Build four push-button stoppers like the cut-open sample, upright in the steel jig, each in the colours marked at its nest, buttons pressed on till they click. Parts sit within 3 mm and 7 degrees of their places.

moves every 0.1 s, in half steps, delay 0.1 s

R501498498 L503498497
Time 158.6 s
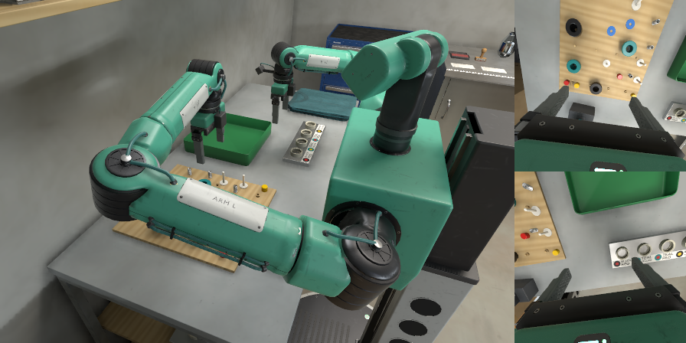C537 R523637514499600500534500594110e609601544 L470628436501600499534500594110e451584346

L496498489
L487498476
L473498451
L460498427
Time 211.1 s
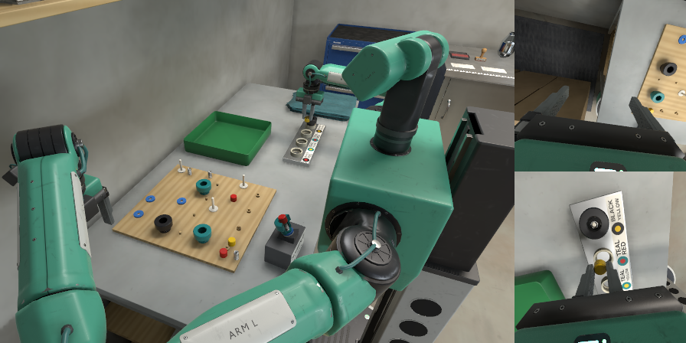C537 R560669576500600499592500460021e642617531 L420628351500600500535500594110e464598273

R531496568502500501500
R519496542
R509498518
hold
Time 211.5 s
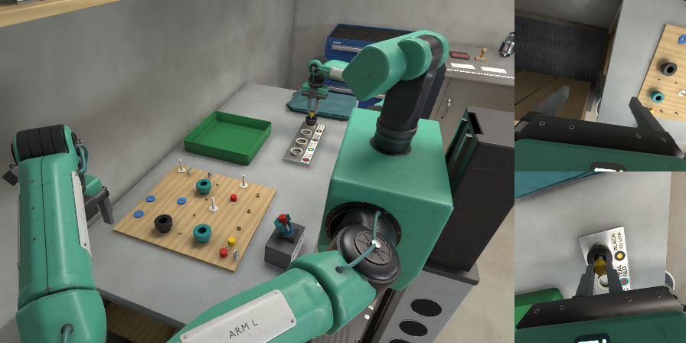C537 R565669587499600500592500460021e641617532 L420628351500600500535500594110e464598273

R501496498
hold
R500498497
R500508497
R501516498
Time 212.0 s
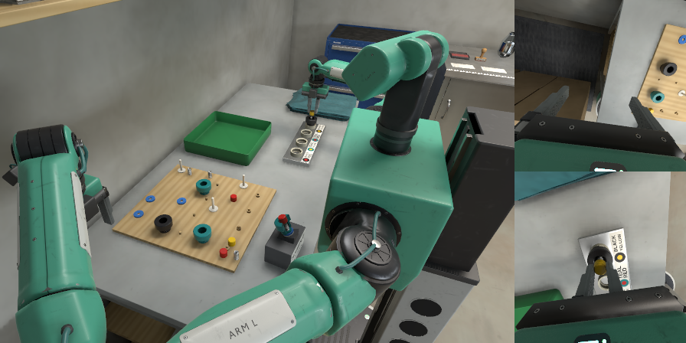C537 R565669587499600500592501460021e641617532 L420628351500600500535500594110e464598273

R501518498
R500516497e496506502
R500516497
R501518498
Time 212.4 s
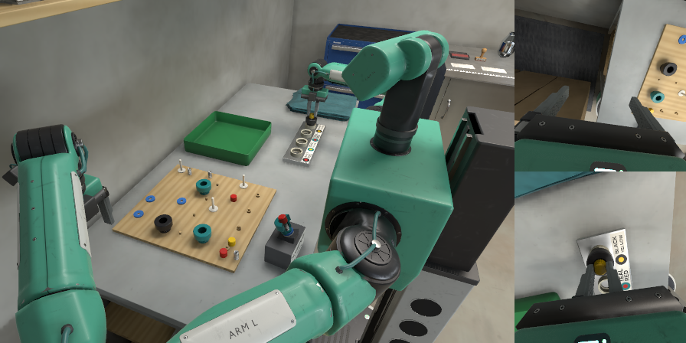C537 R565674587500600500592500460021e641617532 L420628351500600500535500594110e464598273

R501518498
R503516497
R501516498
hold
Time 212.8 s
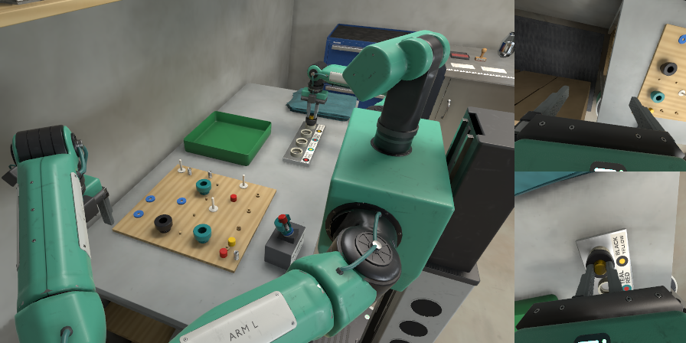C537 R565675587500600501592501460021e641617532 L420628351500600500535500594110e464598273

R501508498
R503500500
R503498500
R501498498
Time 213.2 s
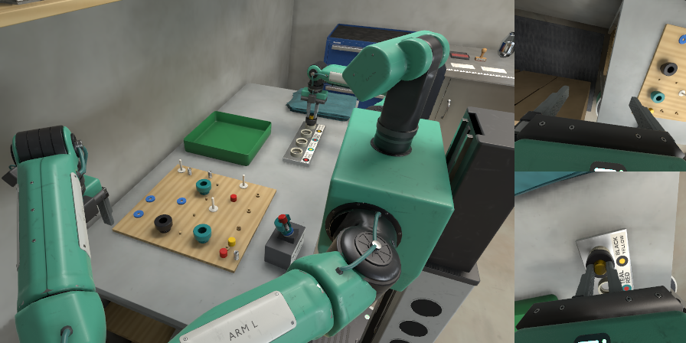C537 R565675587500600500592500460021e641617532 L420628351500600500535500594110e463598273

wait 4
R501498498500500500520
hold
hold
hold
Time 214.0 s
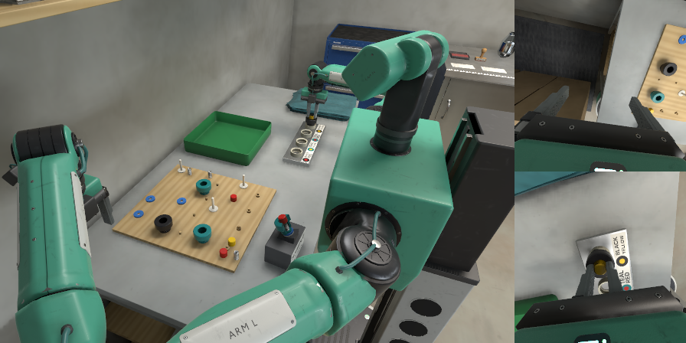C537 R565675587500600500592500460021e641617532 L420628351500600500535500594110e464598273

hold
hold
hold
hold
R500490497
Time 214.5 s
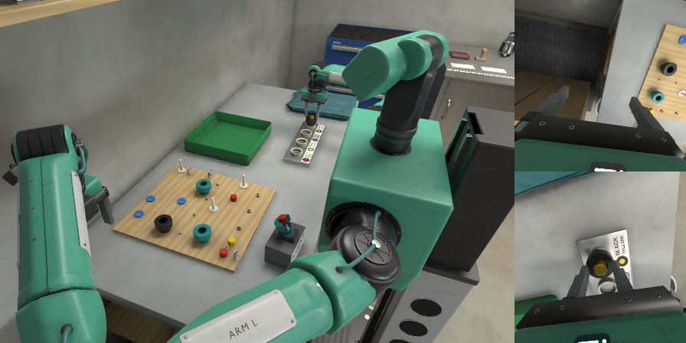C537 R565675587500600500592500460041e641617532 L420628351500600500535500594110e464598273

R500474497
R500470497
R501482496
R489492485
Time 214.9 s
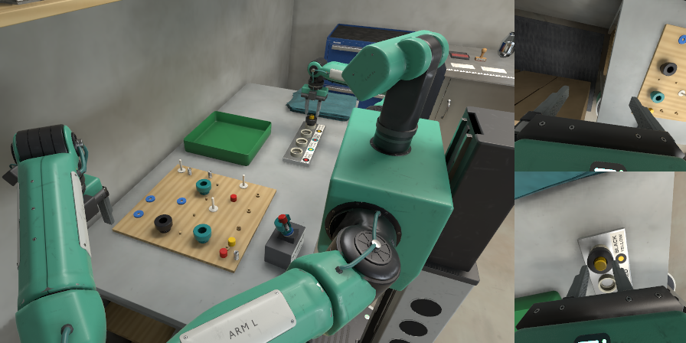C537 R565671587500600500592500460041e641617532 L420628351500600500535500594110e464598273

R469496466
R448498443e485502508
R432498425e474502515
R423498414e469496518
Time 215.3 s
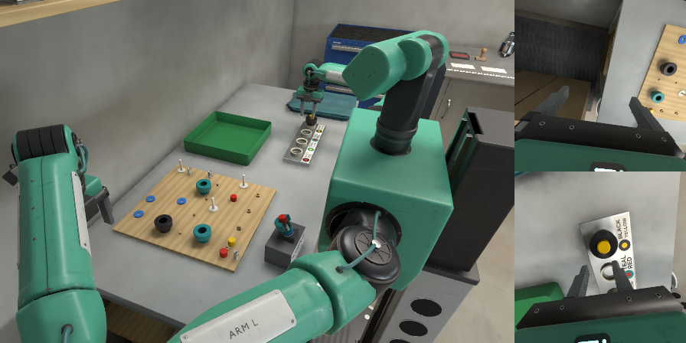C537 R555671576500600500592500460041e638617533 L420628351500600500535500594110e464598273

R420498412e458494522
R420498412e454494524
R422500413
R422500413
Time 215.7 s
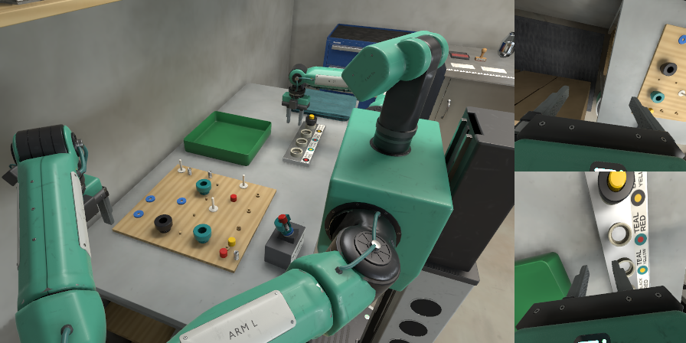C537 R538671558500600500592500460041e629615538 L420628351500600500535500594110e464598273

R420500415500500500500
R419498413
R420500412
R422500413
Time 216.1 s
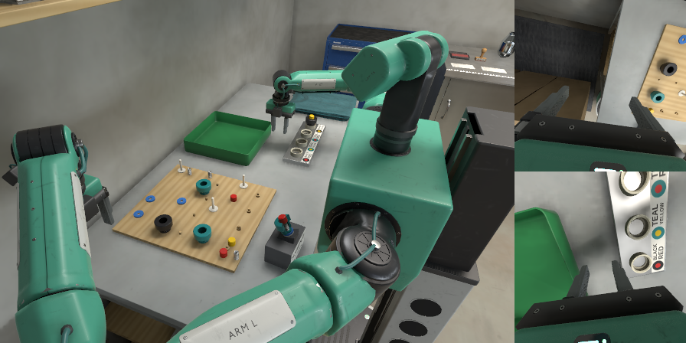C537 R521672540500600500592500460041e614614543 L420628351500600500535500594110e464598273

R420500415
R420500415e398486516 Le500500500
R422502413e394486511
R422500413e390488504
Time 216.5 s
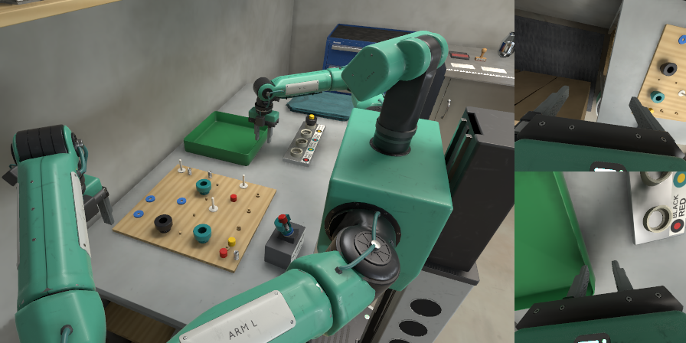C537 R503672522500600500592500460041e593611547 L420628351500600500535500594110e464598273

R422502413e389490498
R420500415
R422500416
R420500415
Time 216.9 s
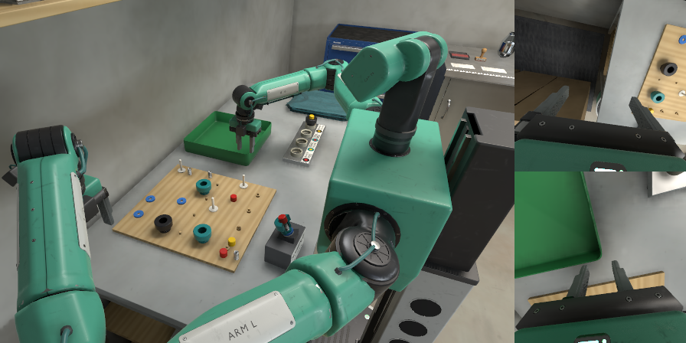C537 R486673503500600500592500460041e570610545 L420628351500600500535500594110e464598273

R420500415502500501500
R422500413
R422500413e387496454
R422500416e392496448
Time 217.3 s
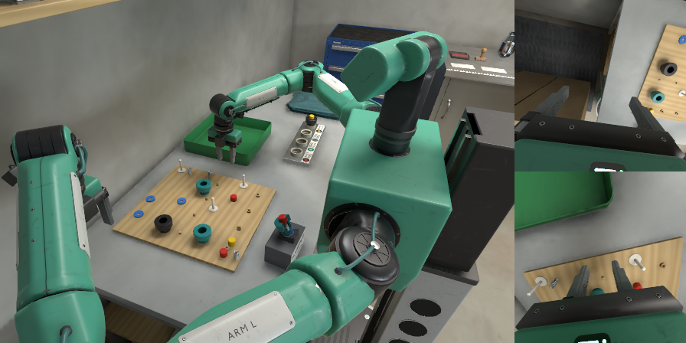C537 R467673483501600501592500460041e546609538 L420628351500600500535500594110e464598273

R420500415e399494443
R422502416
R420498415
R422498416
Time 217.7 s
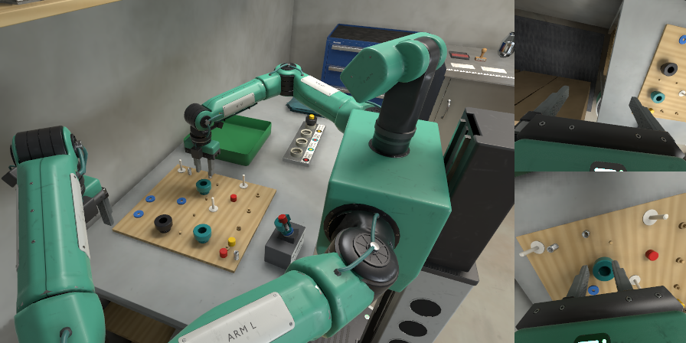C537 R452673467501600501592500460041e525609524 L420628351500600500535500594110e464599273

R425498418
R436500430
R455500451
R477498475
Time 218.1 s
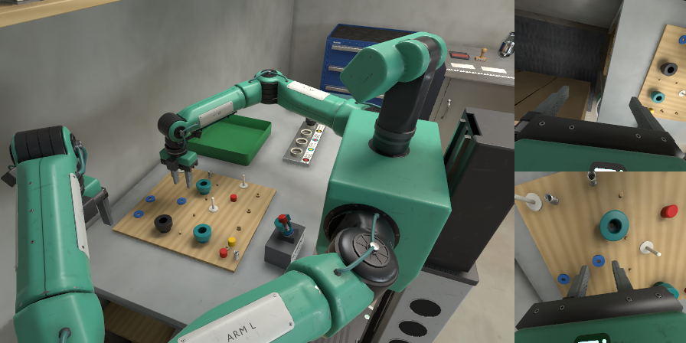C537 R438673451501600501592500460041e511610511 L420628350500600500535500594110e464598273

hold
R502498501
hold
hold
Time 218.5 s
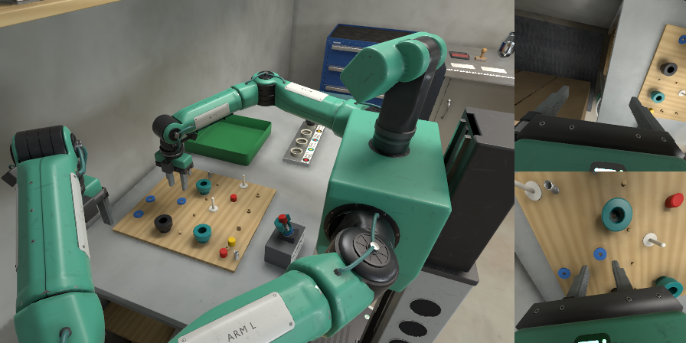C537 R437673451500600500592500460041e510610509 L420628351500600500535500594110e464598273

R503526503
R503554503
R505568504
R504564501
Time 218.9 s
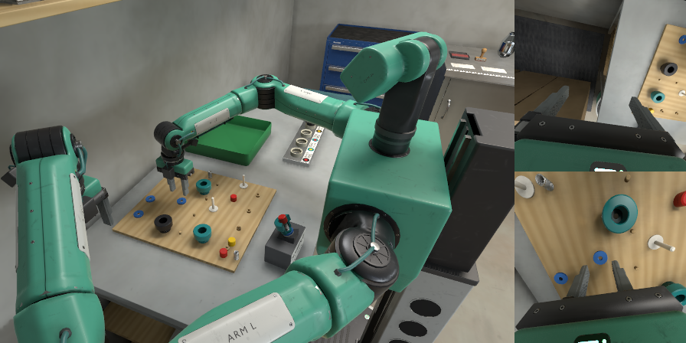C537 R437683451500600500592500460041e510615509 L420628351500600500535500594110e464599273

R504546501
R503528500
R502512501
hold
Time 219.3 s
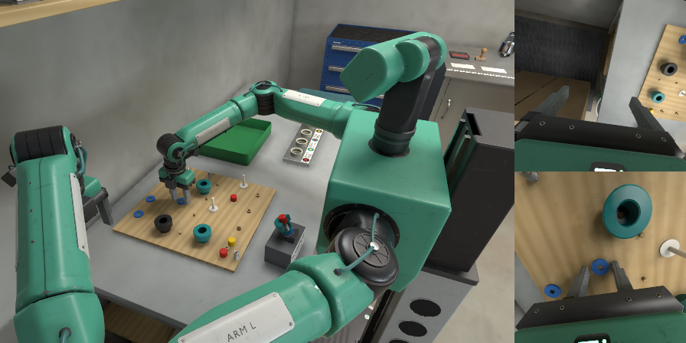C537 R437690451500600500592500460041e509619509 L420628351500600500535500594110e464598273

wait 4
R503496503
hold
hold
hold
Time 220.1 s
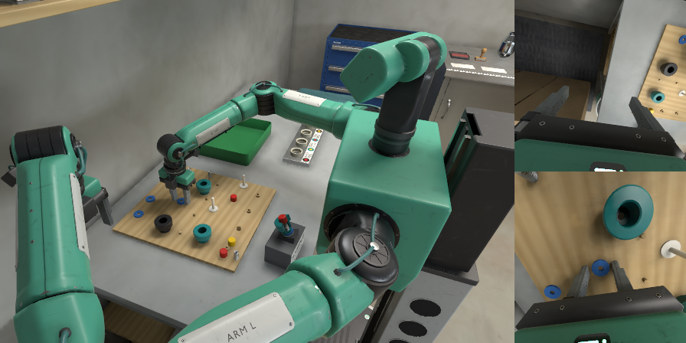C537 R437690452500600500592500460041e510618509 L420628351500600500535500594110e464598273

R503500500500500500485
hold
hold
hold
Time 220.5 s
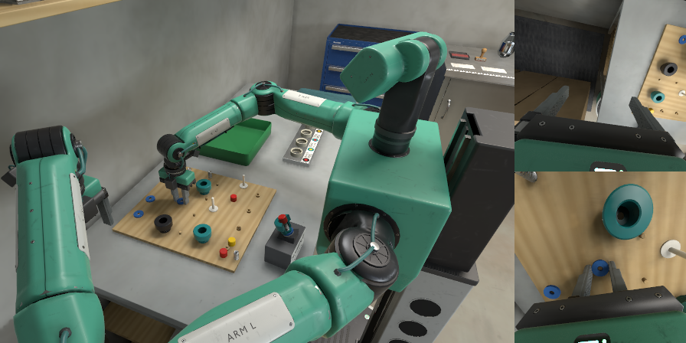C537 R437690451500600500592500460029e510619509 L420628351500600500535500594110e464598273

R502486501
R502466501
R513444506
R532426511e521458525 Le496500505
R558430525
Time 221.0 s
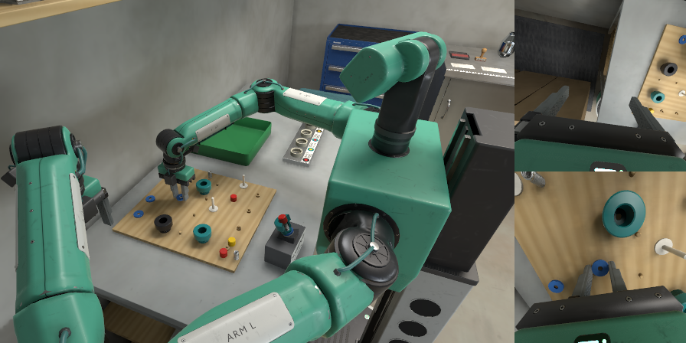C537 R439682452500600500592500460029e512613512 L420628351500600500535500594110e464598273

R584458537
R603486545
R609496547
R610500546
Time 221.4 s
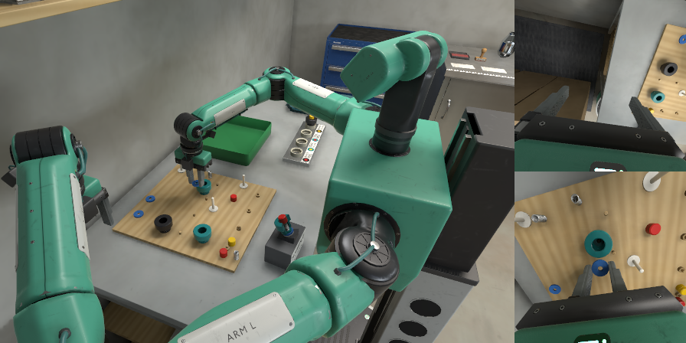C537 R459674461499600500592501460029e527609526 L420628351500600500535500594110e464598273

R610502546
R608502546
R606502545e594498550
R590502536
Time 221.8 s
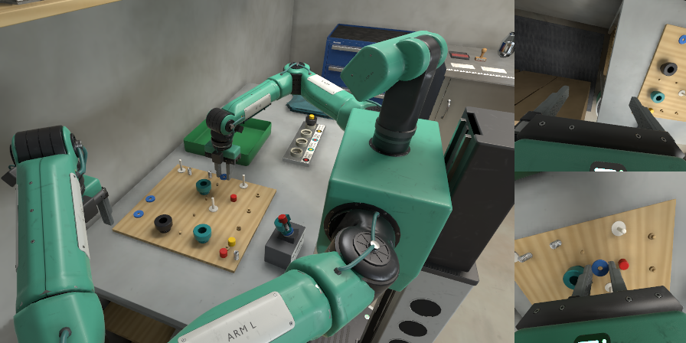C537 R479675469499600501592501460029e546609538 L420628351500600500535500594110e464598273

R563502524
R535502514
hold
hold
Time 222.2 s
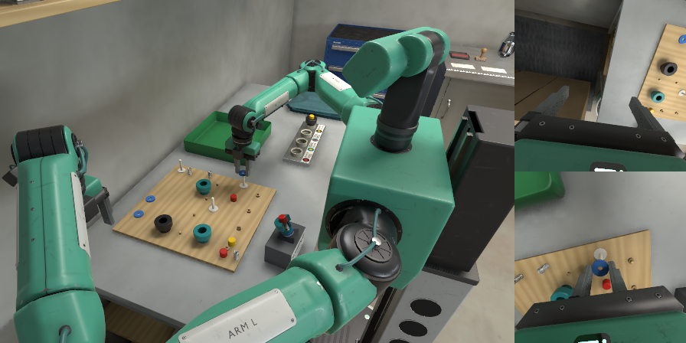C537 R490675474500600500592500460029e555609541 L420628351500600500535500594110e464597272

hold
hold
R502502501
R502506501
R502510501
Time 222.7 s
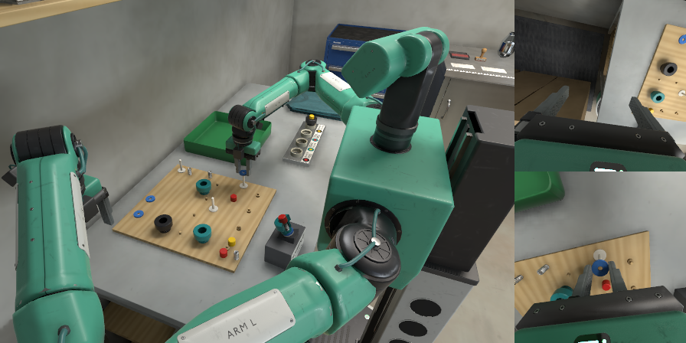C537 R490676474500600501592500460029e554610541 L420628351500600500535500594110e464597273

R502508501
R501506498
R501506498
R503506500
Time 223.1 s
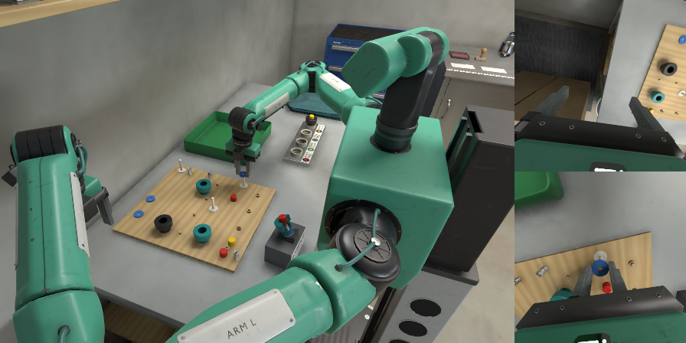C537 R490677474500600501592500460029e554611541 L420628351500600500535500594110e464597272

R503506500
R503506500
hold
hold
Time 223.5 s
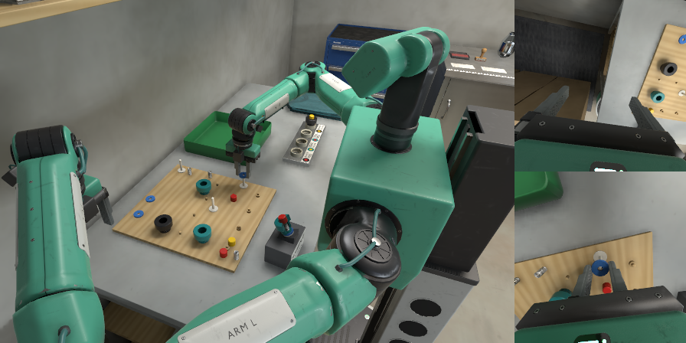C537 R490678475500600501592500460030e554611541 L420628351500600500535500594110e464597272

hold
R502506501
R502502501
hold
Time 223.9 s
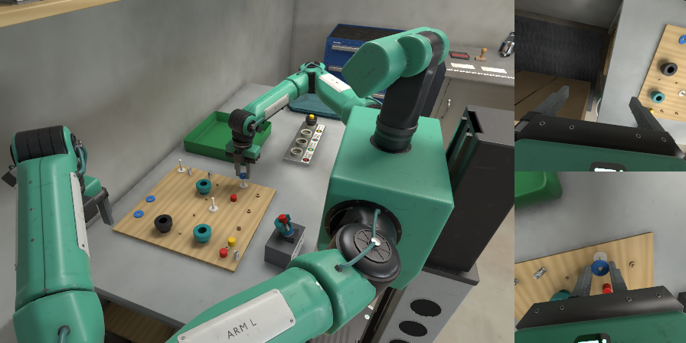C537 R490679475500600500592500460030e554611541 L420628351500600500535500594110e464597273

hold
hold
R503514500
R503532500
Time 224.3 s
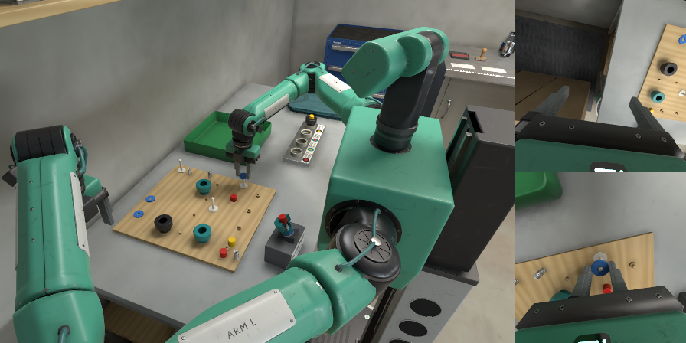C537 R490679475500600501592500460030e554612541 L420628351500600500535500594110e464597272

R503540500
R503538500
R502528501
R502518501
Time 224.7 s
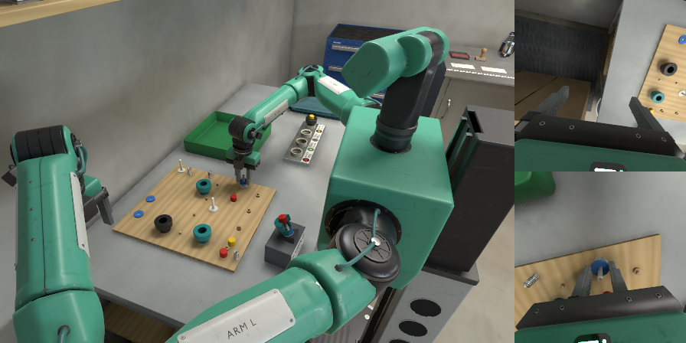C537 R490687475500600500592500460030e554615541 L420628351500600500535500594110e464597272

hold
R501500498
R501498498
hold
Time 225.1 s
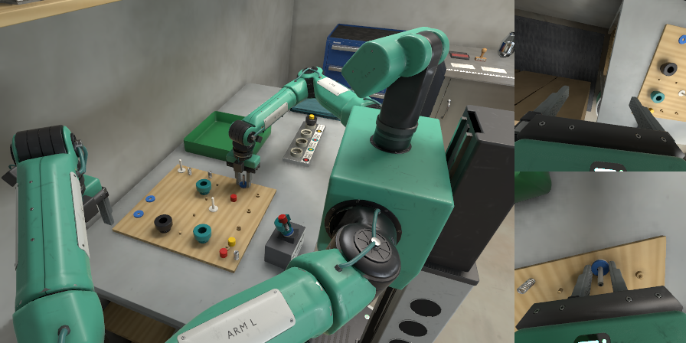C537 R490689475500600501592500460030e553616541 L420628351500600500535500594110e464597272

hold
hold
hold
R501498498
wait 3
R503500500500500500510
R503500500500500500508
hold
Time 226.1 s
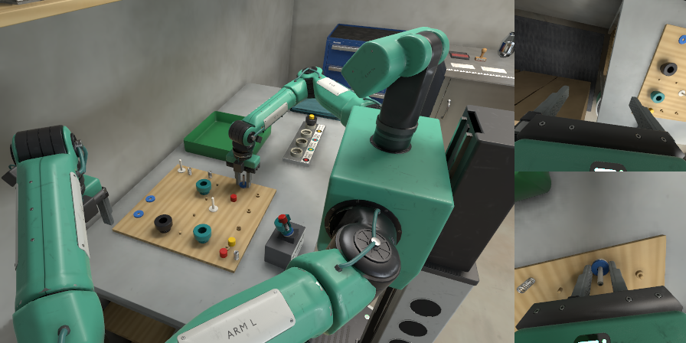C537 R490689475500600501592500460039e553616541 L420628351500600500535500594110e464597272

hold
R500490500
R500474500
R501472498
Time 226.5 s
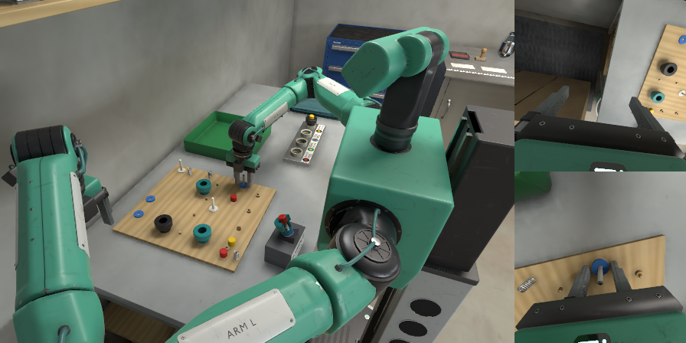C537 R490687475500600500592500460038e553615541 L420628351500600500535500594110e464597272

R503484500
hold
hold
hold
R503498500500500500461
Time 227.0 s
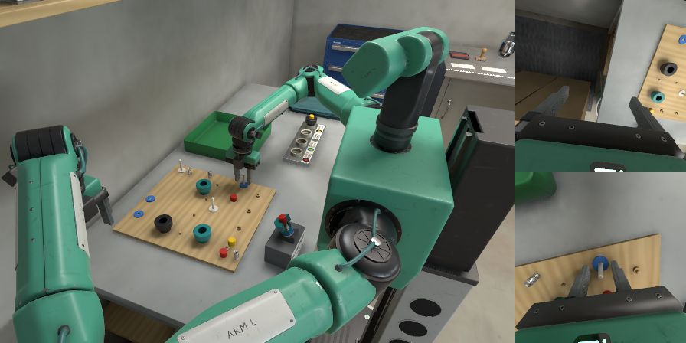C537 R490685475500600500592500460038e554614541 L420628351500600500535500594110e464597272

hold
hold
hold
hold
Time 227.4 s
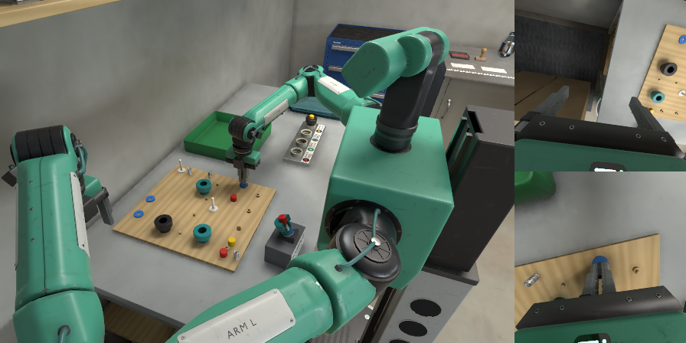C537 R490685475500600500592500460006e554614541 L420628351500600500535500594110e464597272

hold
R501490498
R501470498
R506446508e512472505 Le497502503
R518426523e534464510 Le497500503
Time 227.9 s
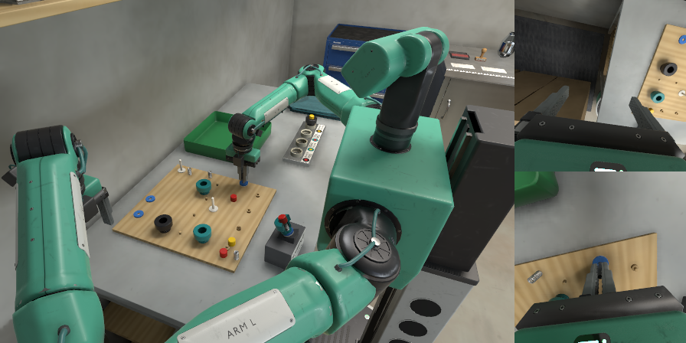C537 R490679475500600500592500460006e555612541 L420628351500600500535500594110e464598272

R534430544e564470520
R551454567e590488523 Le497500503
R564480582498500499500e611500523
R569492589
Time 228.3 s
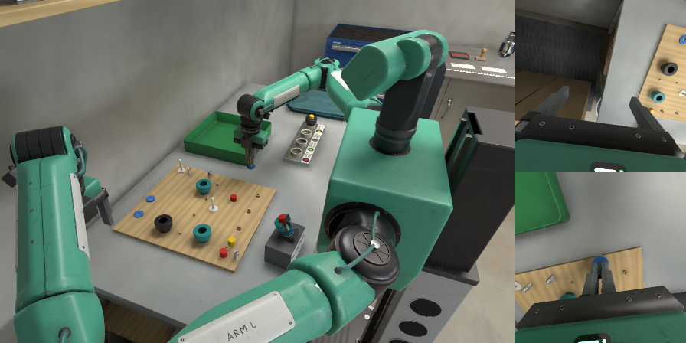C537 R500669488500600500592500460006e573608546 L420628351500600500535500594110e464597273

R570502588
R567498591
R567498591
R567498588
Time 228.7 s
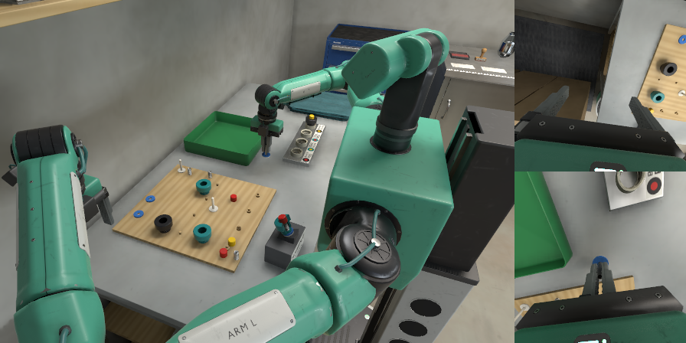C537 R514669507500600500592500460006e599611546 L420628351500600500535500594110e464598273

R567498588
R569500589
R567500588
R567498588
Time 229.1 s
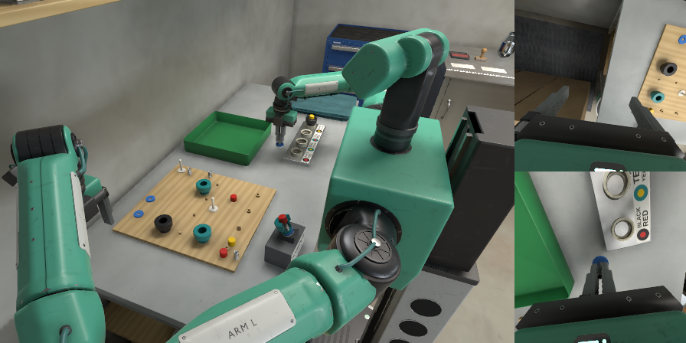C537 R528669526500600500592500460006e620613541 L420628351500600500535500594110e464598273

R567498588
R569498589500500500500
R567498588e556508471
R567498588e549508473
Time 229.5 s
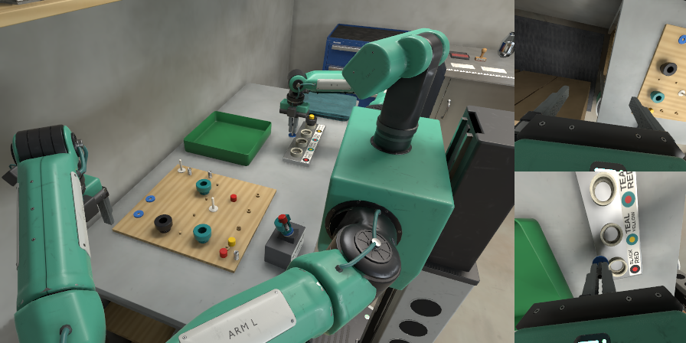C537 R544669548500600499592500460006e635614535 L420628351500600500535500594110e464598273

R566498587e541508477
R565498584e532504480
R556498570e523506485
R538498551
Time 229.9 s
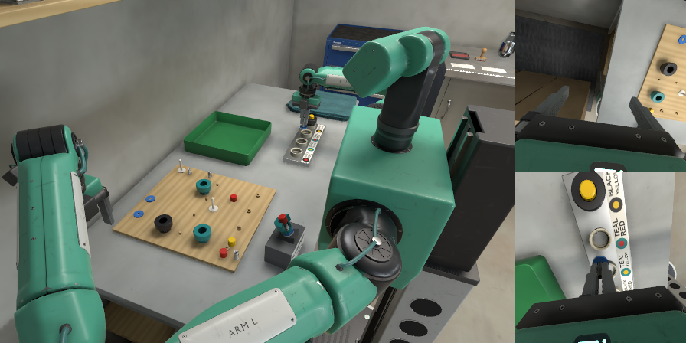C537 R555669563500600499592500460006e643616530 L420628351500600500535500594110e464598273

R521498528
hold
R503496500
hold
